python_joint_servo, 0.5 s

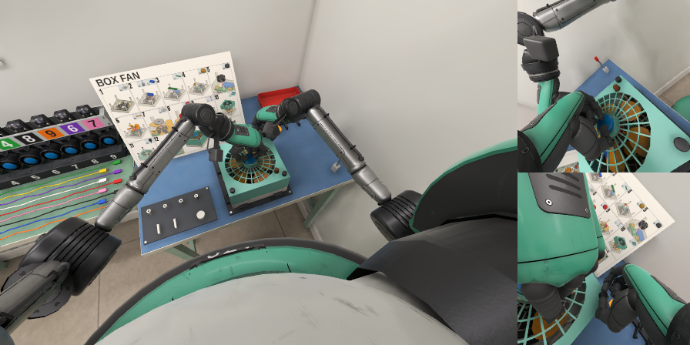R joints 15 22 -18 97 32 -66 -11, 502 -158 901, 2 0 -100, 87 50 1, 2, tips 17 34 106, 21 59 109, 6 44 73, -10 40 65, -21 39 58. L joints 35 11 -50 84 59 -71 -45, 414 -84 914, 0 -2 -100, 0 100 -2, 3, tips 18 -33 104, 18 -60 105, 6 -43 74, -10 -40 66, -21 -39 60. Torso joints 382. Base. Head -15 59. Camera 71 -17 1424, 49 -14 -86, -26 -97 0
right.servo_j([0.255, 0.387, -0.314, 1.696, 0.559, -1.145, -0.187])
right.gripper.move(0.002)
right.move_thumb(0.017, 0.034, 0.106)
right.move_index(0.021, 0.059, 0.109)
right.move_middle(0.006, 0.044, 0.073)
right.move_ring(-0.010, 0.040, 0.065)
right.move_little(-0.021, 0.039, 0.058)
left.servo_j([0.618, 0.188, -0.864, 1.467, 1.028, -1.244, -0.789])
left.gripper.move(0.003)
left.move_thumb(0.018, -0.033, 0.104)
left.move_index(0.018, -0.060, 0.105)
left.move_middle(0.006, -0.043, 0.074)
left.move_ring(-0.010, -0.040, 0.066)
left.move_little(-0.021, -0.039, 0.060)
torso.move(0.382)
base.move(0.000, 0.000, 0.000)
head.move(-0.262, 1.025)

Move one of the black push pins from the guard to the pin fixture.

right.servo_j([0.259, 0.391, -0.310, 1.711, 0.565, -1.164, -0.182])
right.gripper.move(0.000)
right.move_thumb(0.020, 0.055, 0.093)
right.move_index(0.024, 0.036, 0.093)
right.move_middle(0.006, 0.044, 0.067)
right.move_ring(-0.010, 0.040, 0.059)
right.move_little(-0.020, 0.040, 0.054)
left.servo_j([0.612, 0.184, -0.870, 1.439, 1.024, -1.232, -0.804])
left.gripper.move(0.013)
left.move_thumb(0.017, -0.028, 0.110)
left.move_index(0.016, -0.068, 0.112)
left.move_middle(0.006, -0.043, 0.073)
left.move_ring(-0.010, -0.040, 0.065)
